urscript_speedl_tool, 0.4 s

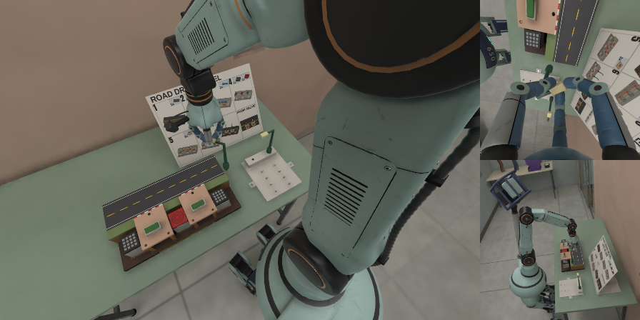R -89 446 365, 2 100 -1, -19 1 98, 15, tips 0 -16 146, 13 8 145, -13 7 146. Base. Camera 704, 0 84 55, 100 0 0

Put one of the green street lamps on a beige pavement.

speedl(in_tool([0.104, -0.035, -0.027, 0.01, 0.00, 0.70]), a=5)
rq_move(255)
set_thumb([0.000, 0.000, 0.000])
set_index([0.000, 0.000, 0.000])
set_middle([0.000, 0.000, 0.000])
set_base([0.000, 0.000, 0.000])
